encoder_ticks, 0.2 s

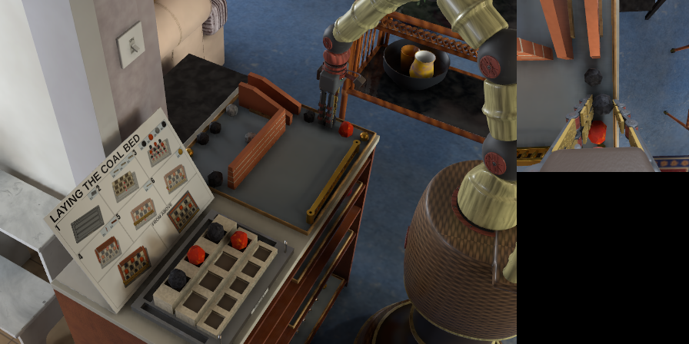R joints 36 23 33 89 0 35 -23, 491 -333 40, 0 1 -100, -24 -97 -1, 41. Torso joints 219. Base. Camera 297 1135 1369, 18 -65 -73, -96 -28 1
2458,2310,2426,3060,2052,2446,1792,41,219,0,0,2048

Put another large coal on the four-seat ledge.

2448,2293,2426,3073,2060,2447,1795,31,219,0,0,2048
